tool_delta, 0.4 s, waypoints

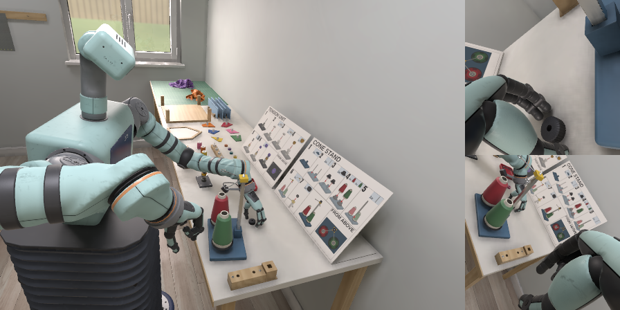R -59 390 386, 0 100 0, 67 0 74, 18, tips 13 18 104, 13 61 105, 5 37 62. L 132 687 809, 0 100 0, -75 0 66, 41, tips 13 -13 105, 20 -66 106, 5 -66 105. Base. Camera 701, 4 46 89, 100 -8 0

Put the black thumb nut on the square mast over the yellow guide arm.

R500500500500500500501t500501500i500500500m500500500 L500500500500500500488t500494500i500507500m500506500 B500500500
